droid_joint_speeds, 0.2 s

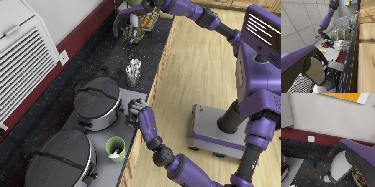R joints 132 -6 -79 33 75 -75 64, 1060 96 279, 18 38 -91, 96 -25 8, 60, tips 26 23 218, 26 141 219, 11 76 130, -17 71 115, -37 69 104. L joints 32 63 3 103 143 -31 -108, 884 547 81, 93 -28 -24, 3 71 -70, 29, tips 28 -44 199, 28 -121 202, 11 -76 130, -17 -70 116, -37 -68 104. Torso joints 173. Camera 660 1050 925, 17 -60 -78, -96 -28 1

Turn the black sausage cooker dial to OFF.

[0.00, 0.00, 0.00, 0.01, 0.00, 0.00, 0.01, 0.64, 0.000, 0.000, 0.000, 0.000, 0.000, 0.000, 0.000, 0.000, 0.000, 0.000, 0.000, 0.000, 0.000, 0.000, 0.000, -0.09, 0.27, 0.38, 0.33, -0.78, -0.19, 0.72, 0.80, -0.003, 0.006, 0.001, 0.000, 0.000, 0.000, 0.000, 0.000, 0.000, 0.000, 0.000, 0.000, 0.000, 0.000, 0.000, 0.000]
